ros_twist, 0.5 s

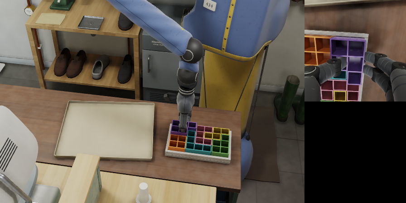R 627 95 68, -1 0 -100, -92 -39 1, 29, tips 0 -27 176, 15 25 178, -15 25 178. Base. Camera 1671 592 1266, -62 -39 -68, -53 85 1

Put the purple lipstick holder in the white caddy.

twist: {linear: {x: -0.001, y: -0.002, z: -0.026}, angular: {x: 0.00, y: 0.00, z: 0.00}}
gripper: {position: 0.015}
thumb: {thumb_x: 0.000, thumb_y: 0.000, thumb_z: 0.000}
index: {index_x: 0.000, index_y: 0.000, index_z: 0.000}
middle: {middle_x: 0.000, middle_y: 0.000, middle_z: 0.000}
cmd_vel: {linear: {x: 0.000, y: 0.000}, angular: {z: 0.000}}
